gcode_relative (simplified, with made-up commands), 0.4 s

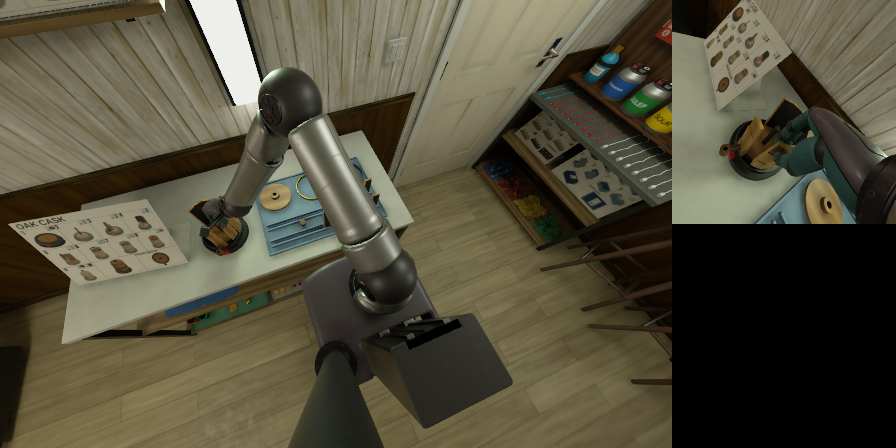R 470 394 203, 1 17 -99, 78 62 12, 7, tips 15 34 124, 24 55 126, 6 57 125, -10 43 56, -22 42 52. Base. Camera 1 134 918, 41 -15 -90, -35 -94 0

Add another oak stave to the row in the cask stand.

G91 G1 X3.8 Y-0.5 Z-3.0 A0.7 B-0.8 C0.0 S0.0
M100 (thumb) 1.6 1.0 0.1
